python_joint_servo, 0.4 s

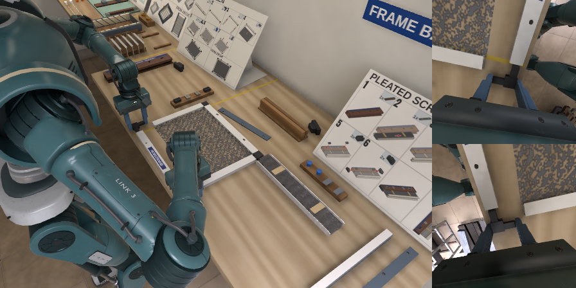R joints 37 65 -68 129 -124 82 -28, 297 -248 863, 0 0 -100, 100 1 0, 47. L joints 55 43 -89 126 -124 87 -5, 295 127 863, 0 -1 -100, -100 0 0, 47. Torso joints 460. Base. Camera 77 -716 1577, 39 60 -70, 84 -54 1
right.servo_j([0.647, 1.138, -1.194, 2.259, -2.156, 1.433, -0.487])
right.gripper.move(0.047)
left.servo_j([0.963, 0.742, -1.551, 2.204, -2.165, 1.515, -0.094])
left.gripper.move(0.047)
torso.move(0.460)
base.move(0.000, 0.000, 0.000)

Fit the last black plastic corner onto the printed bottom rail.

right.servo_j([0.653, 1.084, -1.202, 2.261, -2.175, 1.470, -0.448])
right.gripper.move(0.037)
left.servo_j([0.963, 0.688, -1.551, 2.184, -2.166, 1.535, -0.066])
left.gripper.move(0.037)
